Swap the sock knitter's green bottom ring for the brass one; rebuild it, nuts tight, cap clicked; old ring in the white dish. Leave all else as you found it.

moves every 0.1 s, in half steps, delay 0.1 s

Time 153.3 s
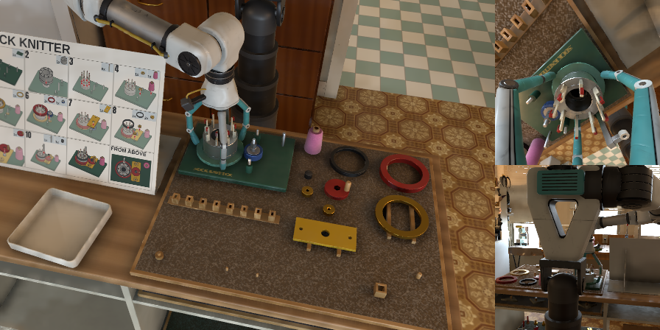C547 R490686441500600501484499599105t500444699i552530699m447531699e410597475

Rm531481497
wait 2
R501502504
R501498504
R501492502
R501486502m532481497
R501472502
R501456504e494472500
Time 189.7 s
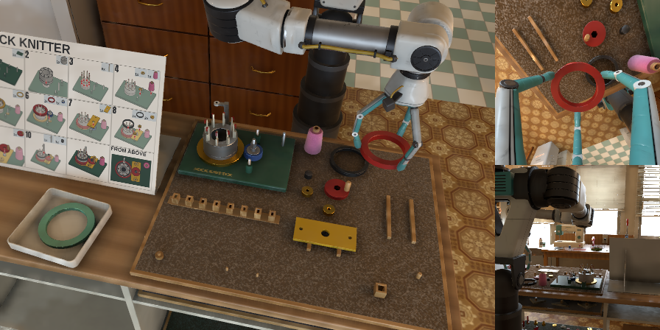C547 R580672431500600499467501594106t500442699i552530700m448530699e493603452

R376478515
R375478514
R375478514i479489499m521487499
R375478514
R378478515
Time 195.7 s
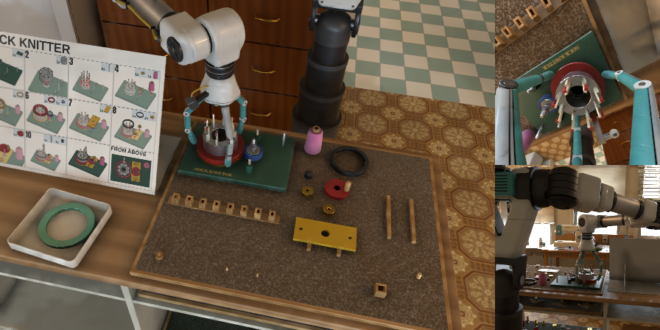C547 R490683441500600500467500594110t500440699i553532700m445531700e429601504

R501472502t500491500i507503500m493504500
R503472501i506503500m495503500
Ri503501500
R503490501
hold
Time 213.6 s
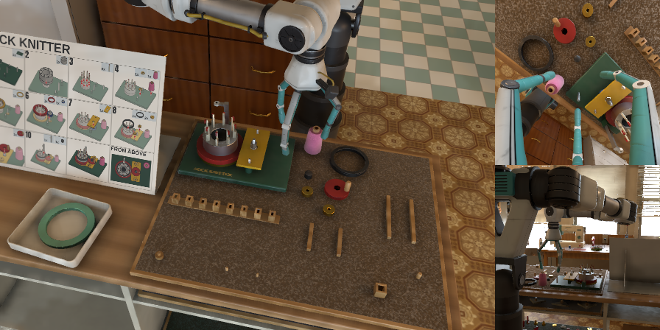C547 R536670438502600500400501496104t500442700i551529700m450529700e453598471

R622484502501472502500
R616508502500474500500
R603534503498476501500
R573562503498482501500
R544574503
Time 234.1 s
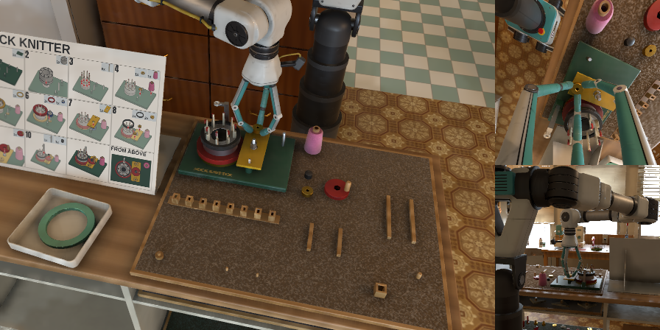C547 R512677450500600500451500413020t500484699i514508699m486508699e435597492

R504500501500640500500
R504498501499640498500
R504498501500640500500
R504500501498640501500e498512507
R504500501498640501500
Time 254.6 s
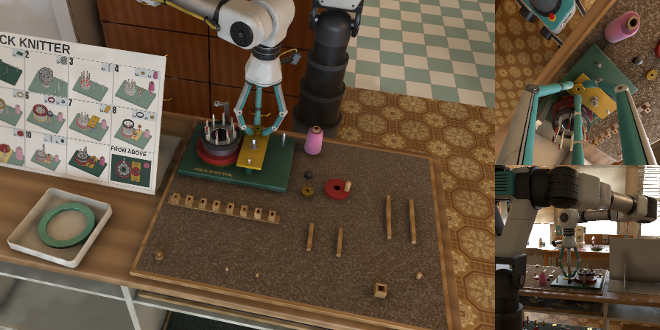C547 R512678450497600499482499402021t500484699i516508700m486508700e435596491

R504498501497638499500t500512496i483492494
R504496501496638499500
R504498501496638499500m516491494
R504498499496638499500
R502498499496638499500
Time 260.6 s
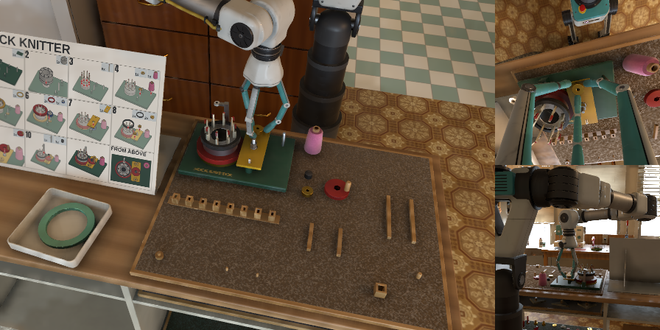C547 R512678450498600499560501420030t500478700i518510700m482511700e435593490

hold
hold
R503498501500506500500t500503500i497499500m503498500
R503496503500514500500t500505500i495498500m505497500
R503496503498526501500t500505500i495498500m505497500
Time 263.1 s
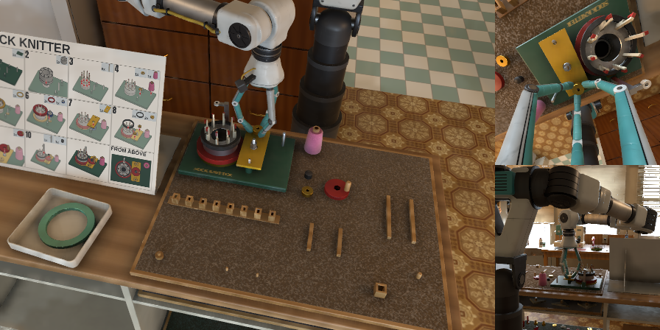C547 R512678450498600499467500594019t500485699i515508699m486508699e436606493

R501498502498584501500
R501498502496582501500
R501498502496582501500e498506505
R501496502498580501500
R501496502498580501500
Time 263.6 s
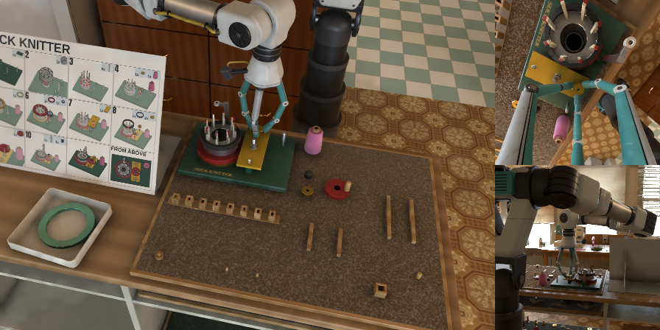C547 R512678449497600499535502594019t500485698i515508700m486508699e437609494

R501498504498582501500
R501498504498582501500
R501498504497582499500
R501496504497582499500
R501496504498582501500
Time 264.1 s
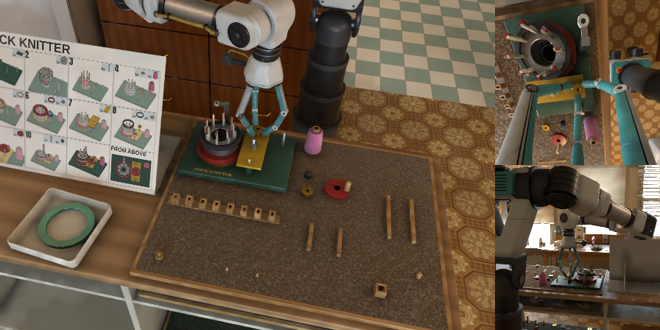C547 R512678449498600499580502560019t500485699i515508700m487509699e437612495

R501496504498582501500
R501498504498582501500
R502496506498582501500i475491490m520488492e500508506
R503498503498580501500t500512496i476495491m516487493
R503498503498576501500t500509498i480500494m512486495
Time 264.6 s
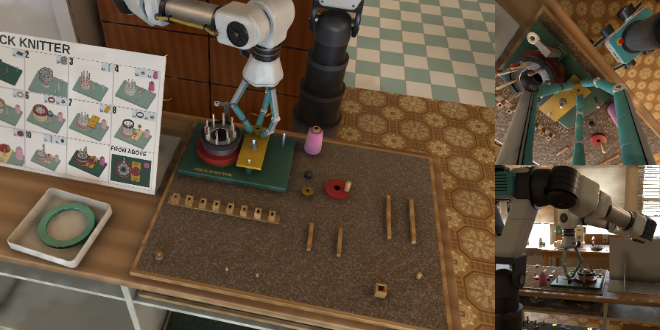C547 R511678450497600500600503496019t500486698i516503699m490514699e438615496

R503496501497554499500t500509497i478502493m512482494
Rt501511497i475501493m513480493
R503498501500510500500t501513495i473501491m515478491
Rt501514495i471501490m516477490
R503498501500498500500t501514495i471502490m515476491
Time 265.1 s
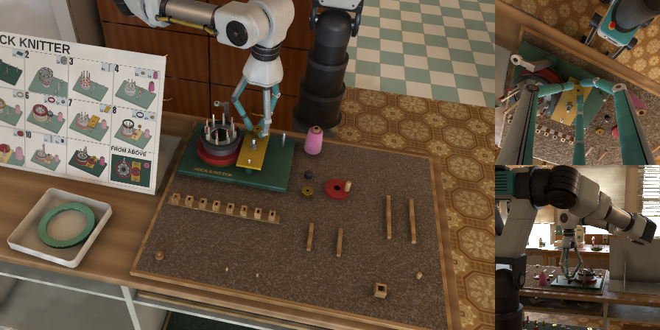C547 R511678450497600499596502473018t500486698i515503699m489513699e439617496

Rt501513496
Rt501513496m515475491
hold
hold
R502496499500490500500t501508497i483501495m511488495
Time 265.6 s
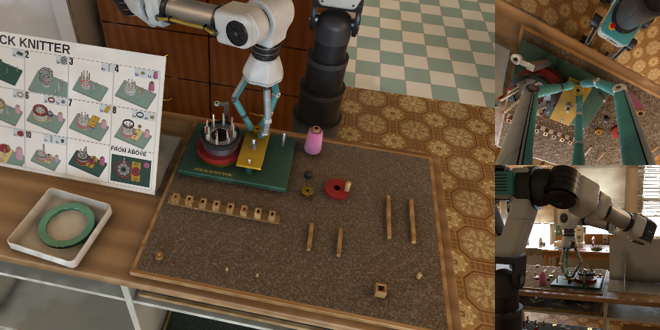C547 R512678450498600499597502475018t500486699i514504699m487512700e438617497

R502496499500480500500t500502499i497500499m502498499
R502494499500482500500t500499500i501500500m499500500
R503492501t500499500i501501500m499500500
R504478501501496502500t500498500i501501500m498500500
R506464498501492502500t500498500i501501500m498501500
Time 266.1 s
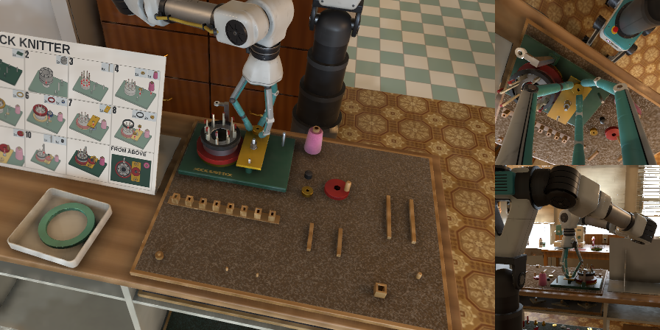C547 R511677450498600499599502484023t500484699i517505699m485513700e438616496

R514456486501464502500t500493501i505505500m494502500
R524458472502430499500t500489501i508508500m491503500
R534476460502396499500m492501499
R539494450504376501500t500495500i503504500
R542508446503368501500
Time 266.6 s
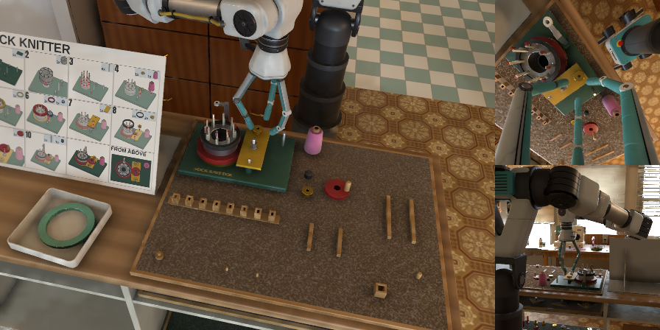C547 R516671443498600499592502538044t500472700i525513699m476515699e442612488

R544512446503364501500
R544512446502362499500
R544512446502362499500
R544512446501362497500
R542512446499362498500
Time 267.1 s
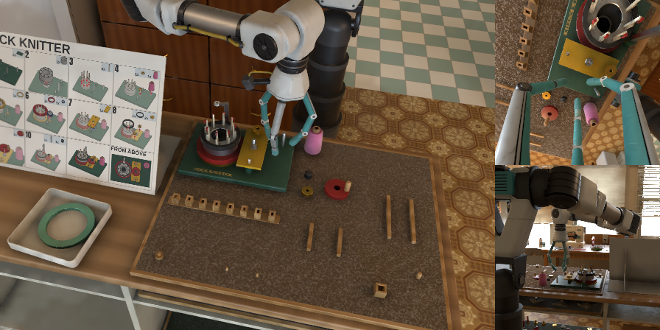C547 R525674431499600501514500599045t500471700i525514699m475515699e451609476

R542512446499362498500
R541512444500362500500
R543512444500364500500
R542512446500364500500
R540514451499374498500
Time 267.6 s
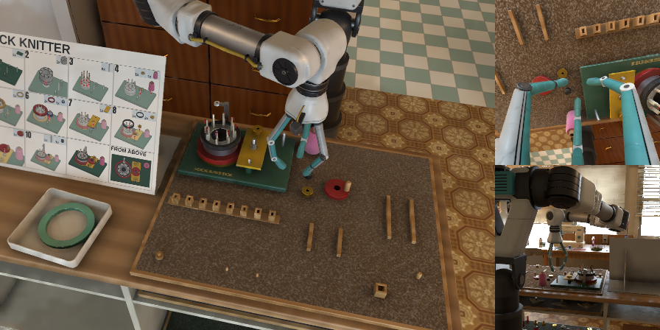C547 R534677418499600501421499562045t500471700i525514699m475515699e461606467

R534518458499390498500
R525526470499424498500
R515530484499456498500
R507522495
hold
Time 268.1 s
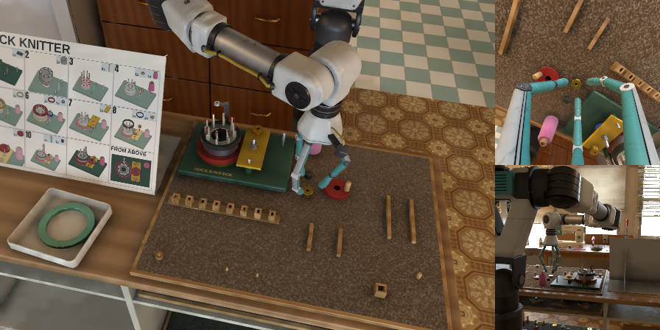C547 R539682412500600501401500513045t500471700i525514699m475515699e467605463

hold
R503500501
hold
hold
hold
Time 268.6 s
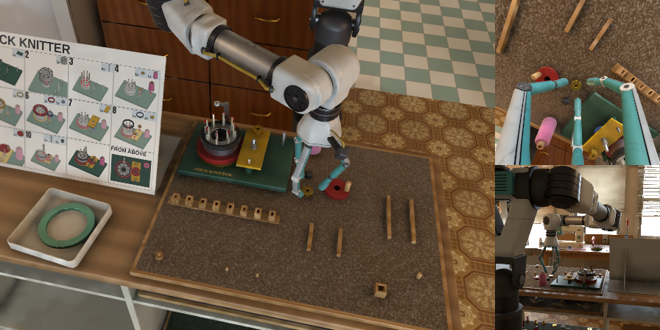C547 R539683412500600500401500512045t500471700i525514699m475515699e467606464

R505510502498496501500t500503500i498499500m501499500
R506522504498494501500t500505500i496498500m503497500
R506530504t500505500i496498500
R506528504501496502500t500505500i496498500m503498500
R503518503t500505500i496498500m504498500
Rt500505500i496498500
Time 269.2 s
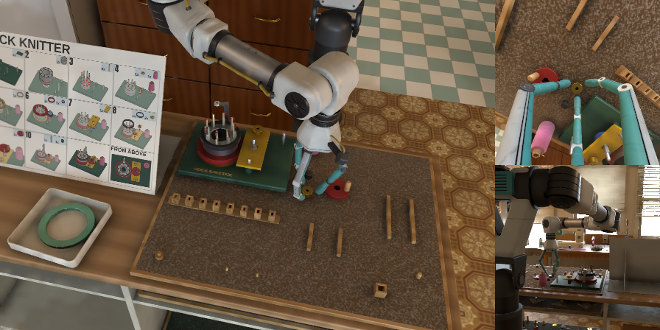C547 R540688412500600500400500509035t500477700i520512699m478512699e468608464

Rt500505500i496498500m504498500
Rt500505500i496498500m503498500
Rt500505500i496498500m503498500
Rt500500499i500499500m499500500
Rt500505498i495496498m505497498
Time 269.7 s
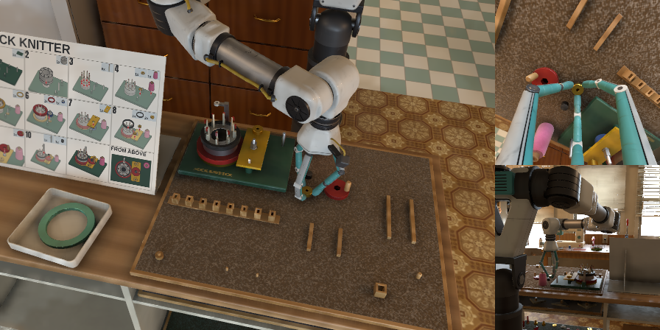C547 R540689412499600500400499508023t500484700i515509700m483510699e468609464

Rt500510497i489493496m512493496
Rt500513496i484491494m516491495
R503496501m515491495
R501484502500498500500
R497470503500490500500
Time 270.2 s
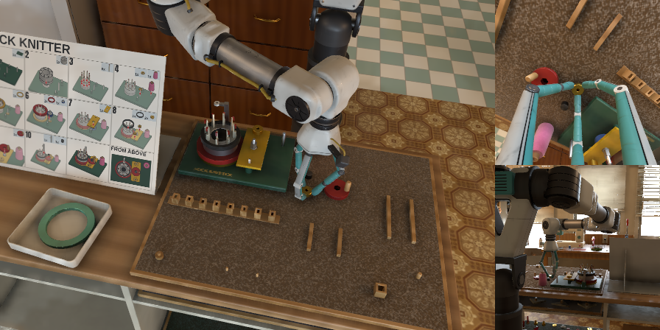C547 R540689412499600500400499508020t500486699i514509699m484510699e468609464

R484460510500466500500
R469458515500438500500
R453460522500410500500
R443464525500392500500
R436468530502382499500
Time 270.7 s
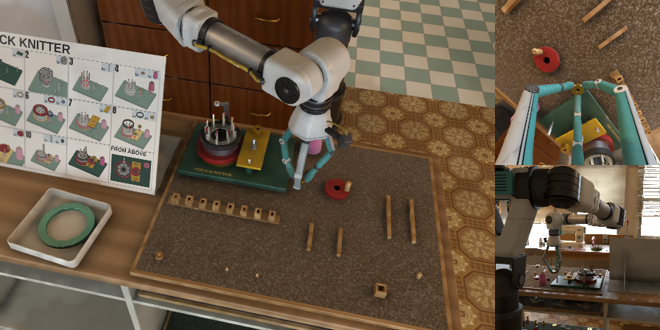C547 R533681415500600499405499468020t500486699i514509699m484510699e462604466

R436468530500376500500
R436468530501374502500
R436468528501374502500
R436468528501376502500
R436470528503378501500
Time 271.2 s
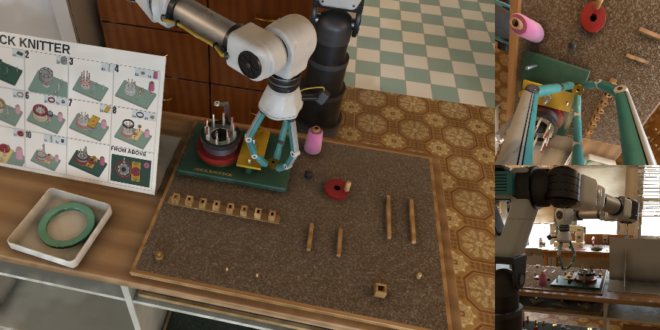C547 R517674422500600499479499402020t500486699i514509699m484510699e447596476

R443476525501388502500
R453486523501404502500
R469502515500434500500
R484514508502464499500
R495516504503484501500
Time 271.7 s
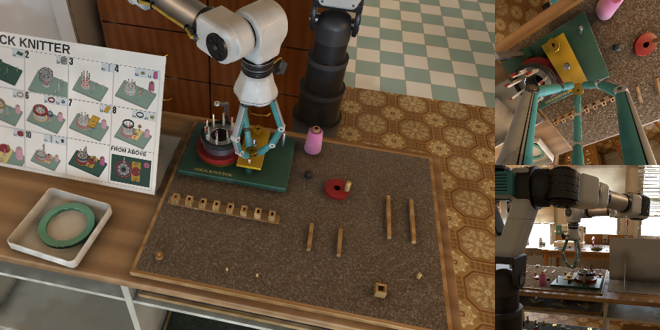C547 R507673426501600499541499409020t500486699i514509699m484510699e440593484

Ri486490494
hold
hold
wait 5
R503500501
R503502501499500503500
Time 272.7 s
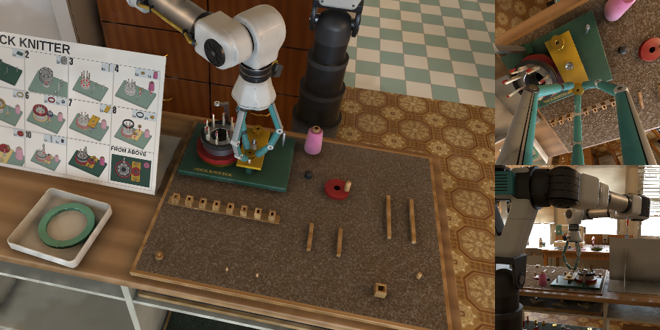C547 R507674426500600500544500410020t500486699i514508699m484509699e440594483

R503504501
R503506501
R503508501m514490494
R503510501
R503508501
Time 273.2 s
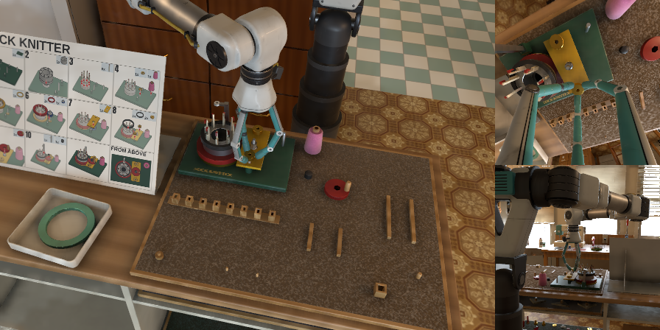C547 R507675426499600500544500410020t500486699i514508699m484509699e441594483

R503508501
R503506501
hold
R501502502
hold
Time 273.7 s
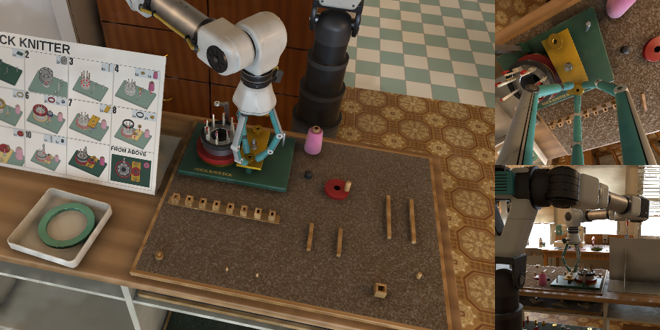C547 R507677426499600500544500410020t500486699i514508699m484509699e441595483

hold
R501498502
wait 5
R500500500500506500500
R499500498501514497500
R499500498501526497500
R500500500500542500500
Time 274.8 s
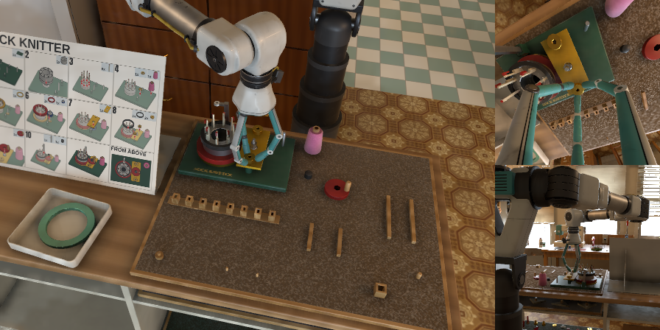C547 R507677426500600500539500408020t500485699i514508699m485509698e441595483

R500500500500574500500
R503500501500606500500t500511497i484492494m512490496
R503500501500628500500
R503500501501638502500
R503500501501640502500m511489495
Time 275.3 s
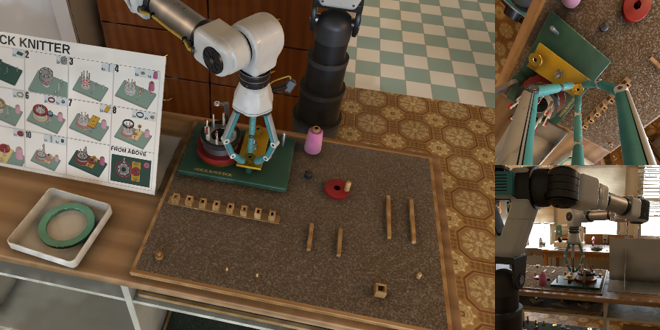C547 R507677425500600500473500404020t500485699i515507699m486510698e441598484

R503500501500640500500
R501500502498640501500
R501500502498640501500
R501500502501638502500e501508502
R503500501501638502500
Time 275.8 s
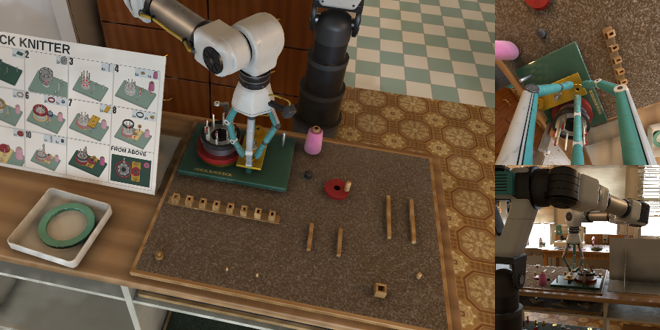C547 R507677425500600500406500467020t500484699i515507699m485509698e441600484

R503500501500638500500
R503500501500640500500
R501500502500640500500
R501500502501638502500
R503500501501638502500
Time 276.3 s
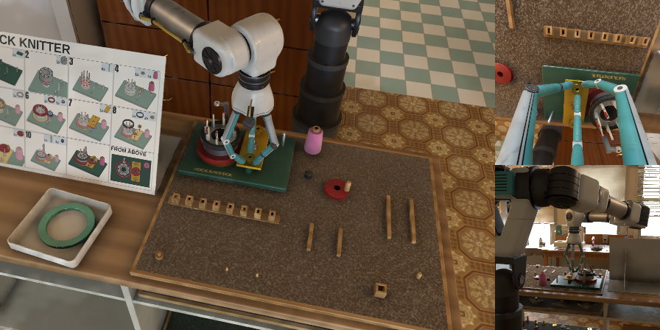C547 R507677425500600500425500566020t500484699i514508699m485509698e441602485

R503500501501638502500
R503500501501638502500
R503500501500638500500
R503500501498640501500
R503500501499640503500e498512507
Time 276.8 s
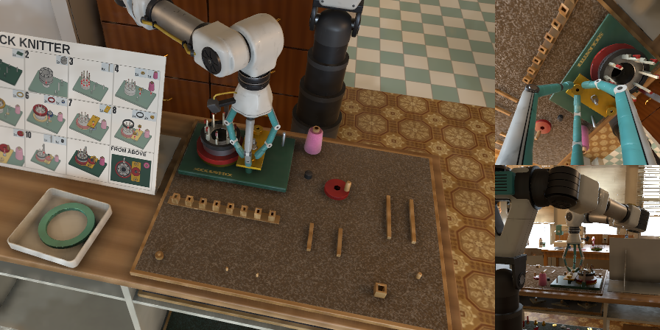C547 R507677425500600500529499596020t500485699i514508699m484509698e442607486

R503500501501638502500
R503500501500638500500
R503500501500638500500
R503500501500640500500
R502500499500638500500
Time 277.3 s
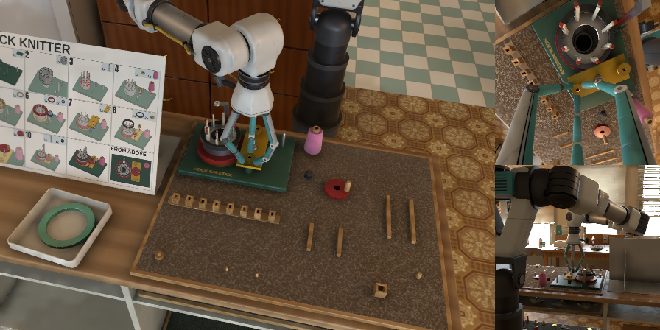C547 R507677426500600500598500521020t500485699i513509699m484509698e443611486

R502500499500632500500
R502500499500592500500
R500500500501548502500
hold
hold
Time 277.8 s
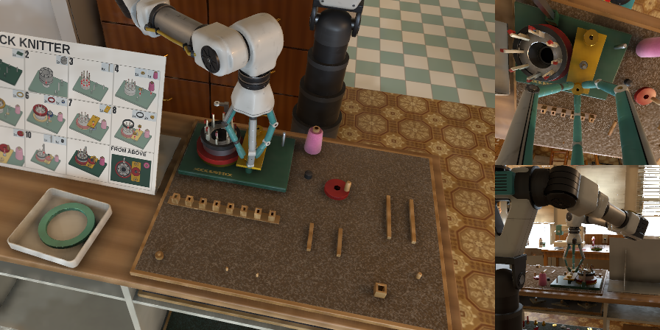C547 R507677425500600501588500452020t500485699i514508699m484509698e444614487

hold
R503498501t500512496i485491495m512489496
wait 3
R503498501500500500500
hold
hold
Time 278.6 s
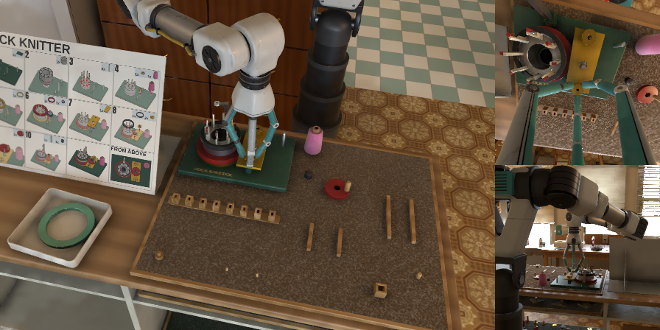C547 R507677426500600501587501451020t500485699i514508699m484509699e444614487

hold
R503498501500498500500t500511496i486491494m511489495
R500500500500490500500t500505498i493496498m506495498
R500500500500478500500t500500501i500500501m500501500
R500498500500456500500t500499500i501501500m499501500
R502498499501430502500t500499500i501500500m498501500
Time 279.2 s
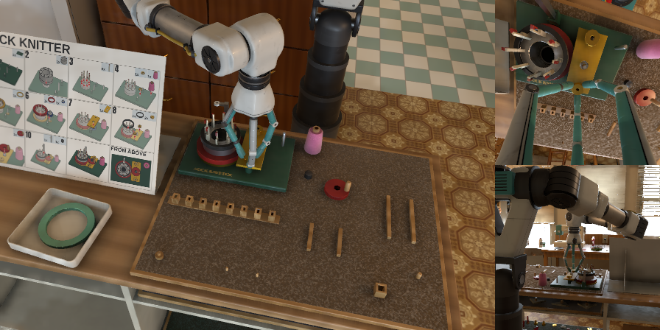C547 R507677425500600501593500462023t500484700i516510700m483510699e444613487

R504494499503400501500t500498499i501500499m498501500
R506490498503376503500t500497500i502500499m498501500
R506492498503362501500m499500500
R504494501504358499500t500498500m501500500
R503496501504356499500t500498500m501500500
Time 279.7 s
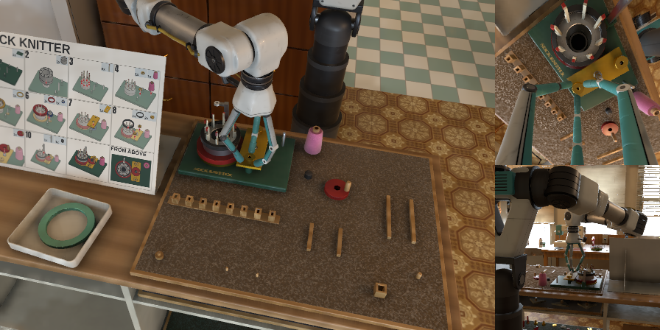C547 R507677425498600502592501540028t500481699i518510699m481510699e444610485

R503496501504356499500
R503498501503354497500i500501500
R504498501503354497500i500501500m499500500
R503498501503354497500i500500501
R503496501503356497500
